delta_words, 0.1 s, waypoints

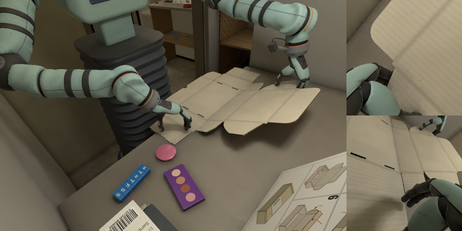R -51 418 451, 0 100 0, 100 0 6, 60, tips 13 4 105, 18 76 105, 3 77 105. L 315 390 559, -28 91 29, -64 -41 65, 35, tips 12 -15 105, 17 -63 106, 3 -63 105. Base. Camera 1286, -8 63 77, 99 12 0

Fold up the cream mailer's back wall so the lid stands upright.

R left 1 down 21 near 3 tipaway 0 open 3t500497500i500501500m500501500 L right 0 tipaway 0 open 1t500500499i500500500m500500499 B499500500
